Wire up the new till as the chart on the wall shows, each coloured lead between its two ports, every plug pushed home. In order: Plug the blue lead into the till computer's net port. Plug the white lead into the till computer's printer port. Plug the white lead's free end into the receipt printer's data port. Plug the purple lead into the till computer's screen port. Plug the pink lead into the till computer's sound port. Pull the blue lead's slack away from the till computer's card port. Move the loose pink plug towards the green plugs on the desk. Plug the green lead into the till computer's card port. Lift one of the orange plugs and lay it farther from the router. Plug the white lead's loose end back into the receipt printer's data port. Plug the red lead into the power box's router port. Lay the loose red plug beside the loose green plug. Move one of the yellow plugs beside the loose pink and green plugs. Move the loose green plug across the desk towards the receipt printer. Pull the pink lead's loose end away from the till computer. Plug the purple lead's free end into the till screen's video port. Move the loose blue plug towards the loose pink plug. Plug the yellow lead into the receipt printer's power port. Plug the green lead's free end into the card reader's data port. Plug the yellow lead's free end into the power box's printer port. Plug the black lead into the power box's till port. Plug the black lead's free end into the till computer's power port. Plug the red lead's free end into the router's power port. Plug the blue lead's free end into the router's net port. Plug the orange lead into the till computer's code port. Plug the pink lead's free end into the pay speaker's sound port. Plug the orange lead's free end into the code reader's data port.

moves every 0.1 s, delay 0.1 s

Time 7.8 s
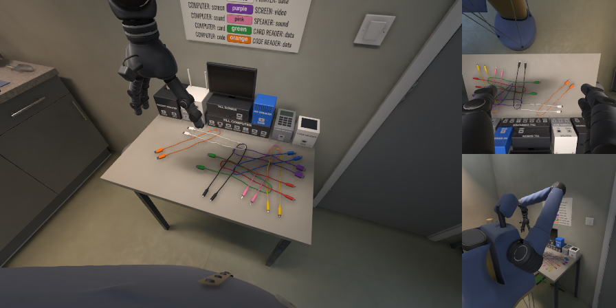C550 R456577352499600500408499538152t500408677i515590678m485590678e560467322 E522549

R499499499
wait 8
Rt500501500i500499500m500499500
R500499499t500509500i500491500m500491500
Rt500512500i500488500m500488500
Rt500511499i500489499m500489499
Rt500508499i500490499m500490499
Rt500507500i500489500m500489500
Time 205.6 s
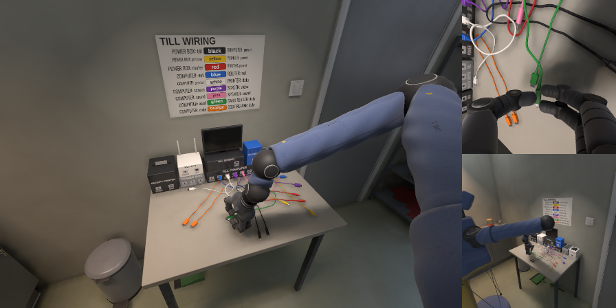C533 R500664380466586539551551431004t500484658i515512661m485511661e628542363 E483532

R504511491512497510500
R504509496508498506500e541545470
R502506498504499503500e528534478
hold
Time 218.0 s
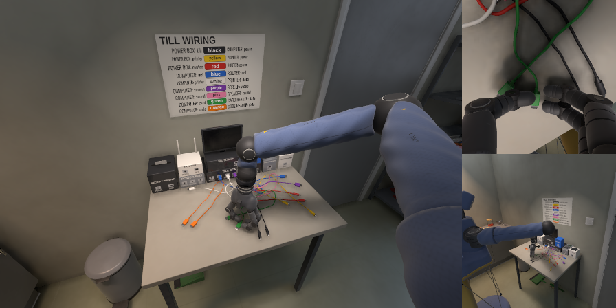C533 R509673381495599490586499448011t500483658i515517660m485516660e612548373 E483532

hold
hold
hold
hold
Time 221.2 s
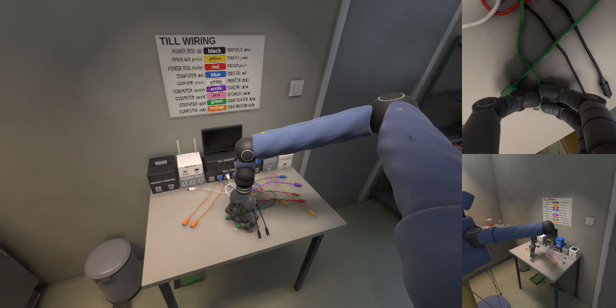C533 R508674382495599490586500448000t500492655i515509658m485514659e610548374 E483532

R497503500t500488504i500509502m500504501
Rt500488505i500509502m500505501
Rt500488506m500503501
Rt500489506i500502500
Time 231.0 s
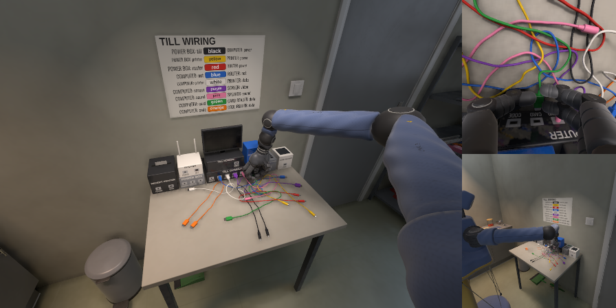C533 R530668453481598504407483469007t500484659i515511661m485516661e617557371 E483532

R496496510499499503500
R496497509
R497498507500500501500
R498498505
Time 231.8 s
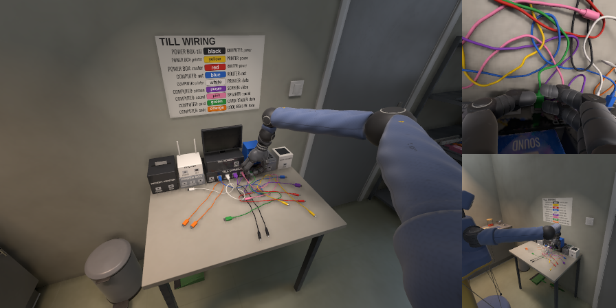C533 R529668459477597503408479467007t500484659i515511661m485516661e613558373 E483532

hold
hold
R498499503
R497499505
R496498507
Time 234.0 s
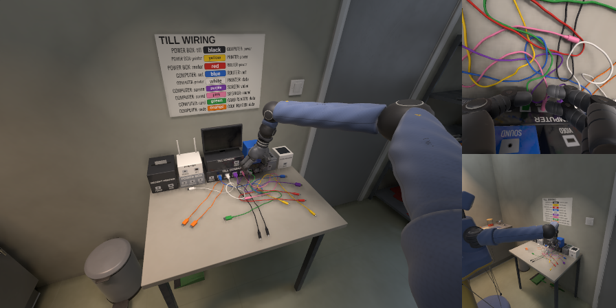C533 R525656446478597501415481451022t500477658i515521660m485522660e618549369 E483532

R459493457503463498500
R455496456503461499500e477489511
R455496456503461500500
R456496456503461501500
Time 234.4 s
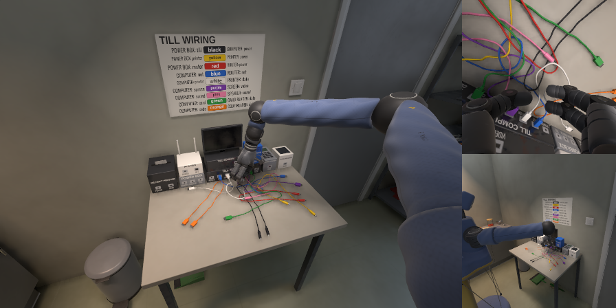C533 R508654428481598496451487414021t500477658i515521660m485521660e610545373 E483532

R456497455503461501500
R455497455503461502500e470490511
R455497455503461502500e468489511
R457497456503461502500
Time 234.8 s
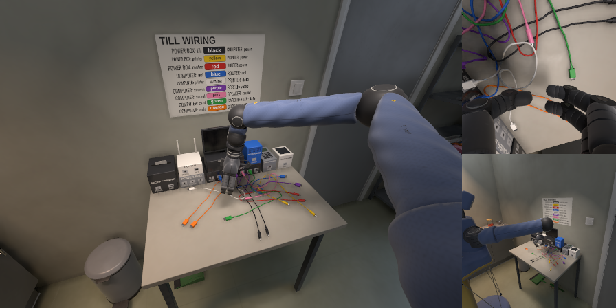C533 R489654410484598491506492401021t500477658i515521660m485521660e598541378 E483532

R456497456502461503500
R458497458502463504500
R460497460501465504500e465494508
R466496465501470503500e467492506
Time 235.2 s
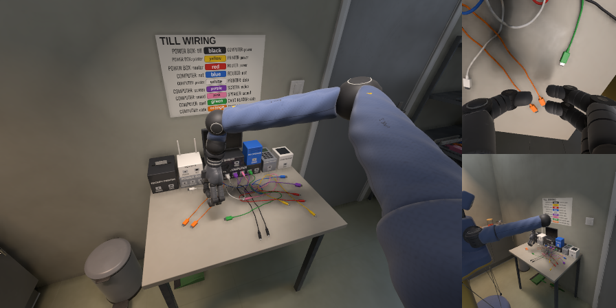C533 R471653393486598487559497419021t500477658i515521660m485521660e582538382 E483532

R473496472500476503500
R483497482500484502500
R490498490500492501500
R496499496500497501500
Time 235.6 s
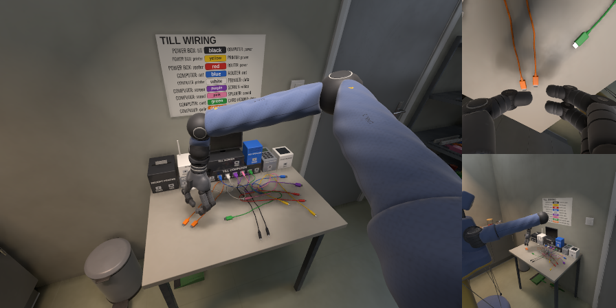C533 R461652383488598484581500441021t500477658i515521660m485521660e574535384 E483532

hold
hold
hold
hold
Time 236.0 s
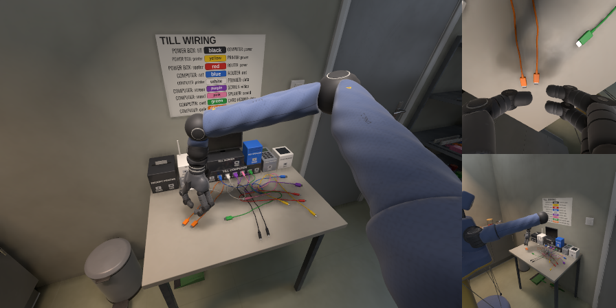C533 R461652382488598483582500442021t500477658i515521660m485521660e574536384 E483532

R499505499500500499500
R498513500501500499500
R497525502503500498500
R497533503505500497500
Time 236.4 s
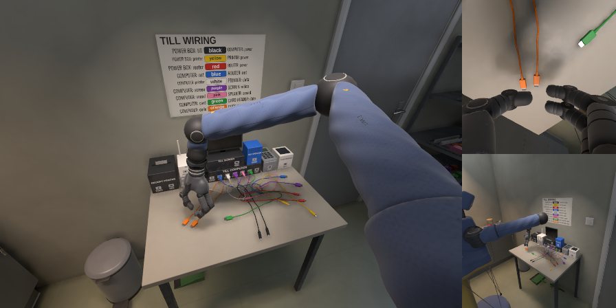C533 R460658383489598485582500442021t500477658i515521660m485521660e571538385 E483532

R497535502504500497500e482514504
R498529501503499498500e485512503
R499522500e491514502
R500517499502500500500
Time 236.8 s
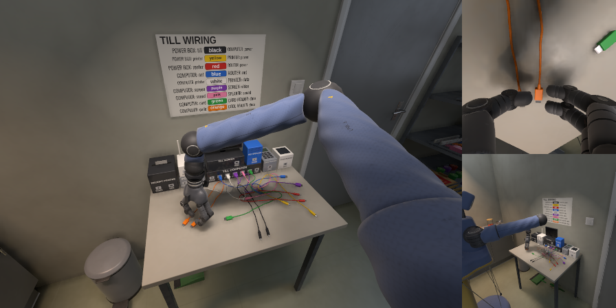C533 R460671384493599488582499443021t500477658i515521660m485521660e565544386 E483532

R500511499
R499504499
R499501499
hold
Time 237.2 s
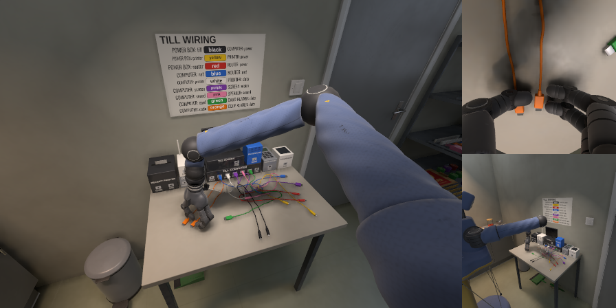C533 R460674384493599490582500443021t500477658i515521660m485521660e565546386 E483532

Rt500503500i500496500m500496500
Rt500504500i500495500m500495500
Rm500495500
Rt500503500i500495500m500495500
Rt500503500i500495500m500495500
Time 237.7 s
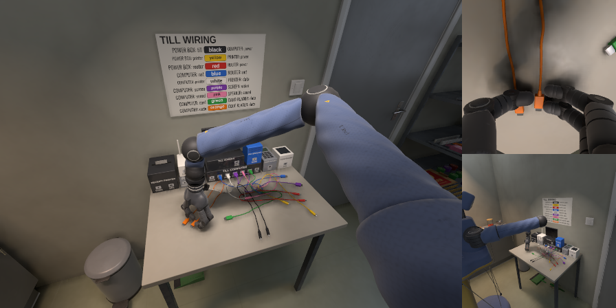C533 R460674384493599490582500443013t500481658i515517660m485517660e565546386 E483532

Rt500503500m500495500
Rt500498500i500495500m500501500
Ri500495500
Ri500495500m500501499
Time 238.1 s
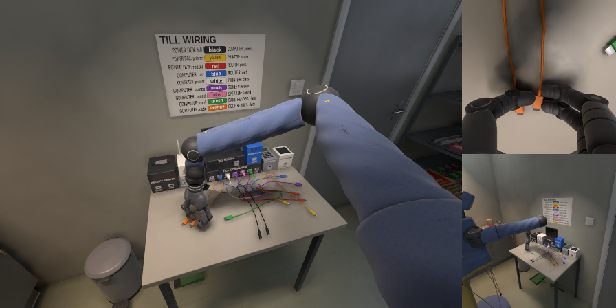C533 R460674384493599490582500443009t500481659i515511660m485515661e565546386 E483532

Rt500502500i500501500m500498500
Rt500505499i500500499m500496499
Rt500506498i500499498m500495498
Rt500504499i500498499m500496499
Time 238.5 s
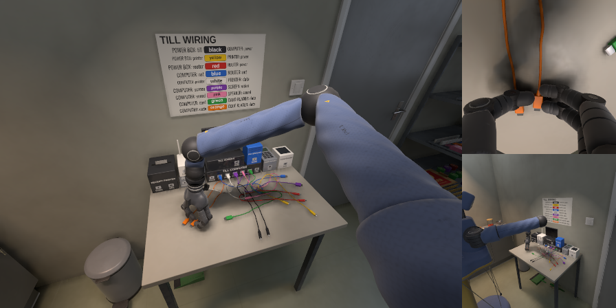C533 R460674384493599490582500443008t500482658i515510660m485515660e565546386 E483532

hold
Rt500504498i500497498m500496498
Rt500505498i500496498m500495498
hold
Rt500506497m500494497
R500497499i500495497
R500493499t500507497m500493497
R500484499i500494497
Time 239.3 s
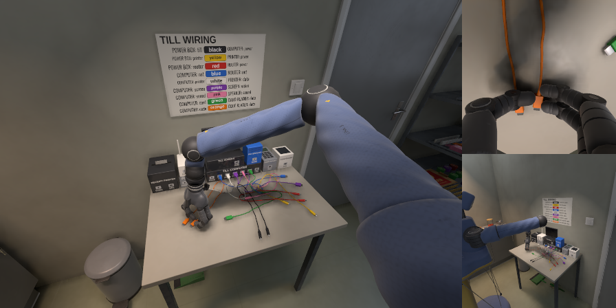C533 R460673384493599490582500443007t500483659i515510660m485515661e565545386 E483532

R501474500499501500500t500508496
R503462503498502501500i500493496m500492496
R506453504497503502500t500509495m500491496
R508448506497503502500e521473493
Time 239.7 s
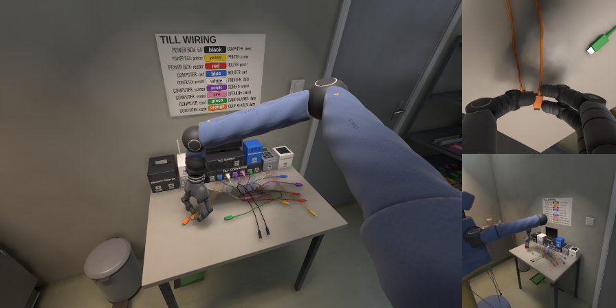C533 R461659386491599488581500441007t500483659i515510661m485515661e571538385 E483532

R508444508496503502500
R507443511496504502500t500510494i500491495m500490495
R508445514496505502500
R507445518496505503500t500511494m500489495
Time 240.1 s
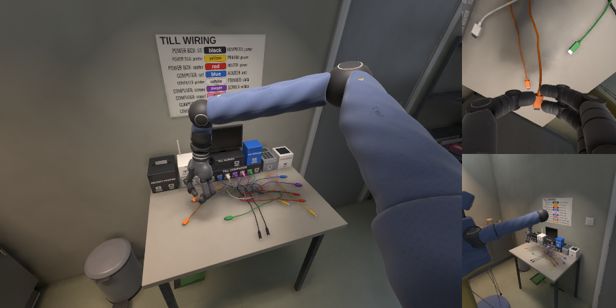C533 R465636390486598484577500436007t500483659i515510661m485515661e580527381 E483532

R508446522496505503500e516478491
R507447523496506502500t500512493i500490494m500488494e510469489
R507446523496506502500e508464487
R507447522496506503500t500514492i500489493m500487493e508471488
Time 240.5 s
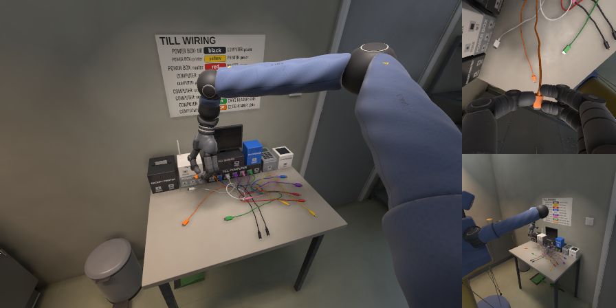C533 R468614400480596480571500430007t500483659i515510661m485515661e586515376 E483532

R507446522497506503500e506469487
R506446519497505502500e502466485
R504444516498505502500e500469486
R502445513498505502500t500515491i500487493m500485492e498468485
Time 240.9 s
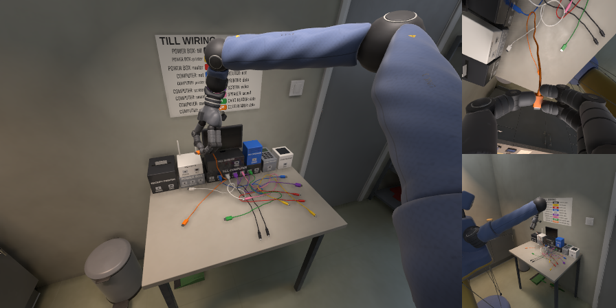C533 R471591408474594477566500424007t500483659i515510661m485515661e588501369 E483532

R502444511499505501500e495464483
R501448509499504501500e493469485
R500456506499503501500e494479490
R500470504499502500500e494485493
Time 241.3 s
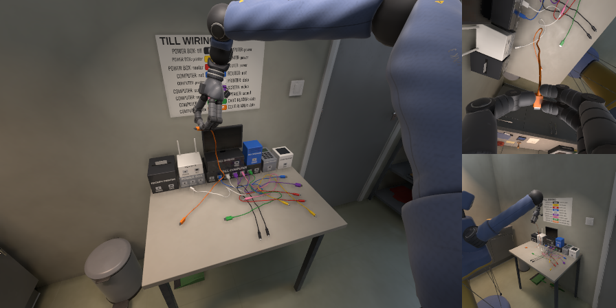C533 R472570413471593477561500421006t500483659i515510661m485515662e586489363 E483532

R500481502500502500500e495488494
R500492500e497494496
hold
hold
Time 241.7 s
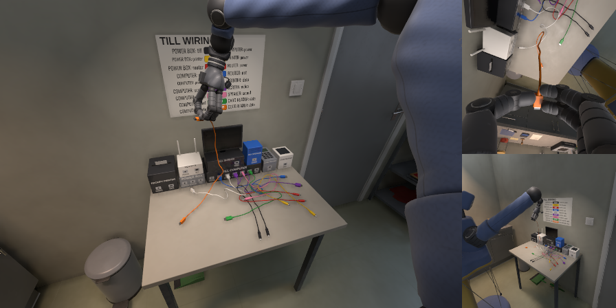C533 R472565414470593478559500420006t500483659i515510661m485515662e585485361 E483532

hold
hold
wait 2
R498499498
hold
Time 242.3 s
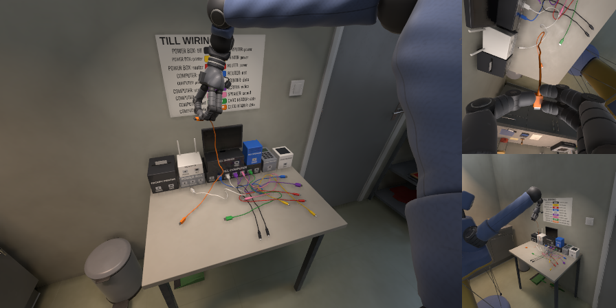C533 R472565414470593478559500420006t500483659i515510661m485515662e585485361 E483532

hold
hold
R499494497
R499488496
R499480495
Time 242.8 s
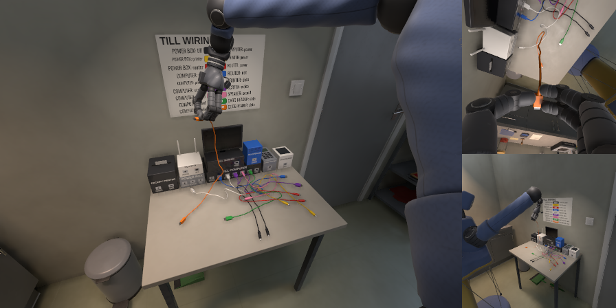C533 R472564413470593478559500420006t500483659i515510661m485514662e585484360 E483532

R499472493499500501500
R498466492e494478486
R498463492499500501500e492472482
R498461492e491475484
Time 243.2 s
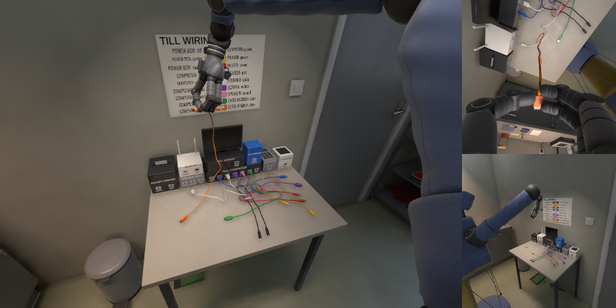C533 R472553411469592477559500420006t500483659i515510661m485514662e584475354 E483532

R498462492499500501500e492482488
R498462493
R498462493499500501500e488477483
R497461492e486473479
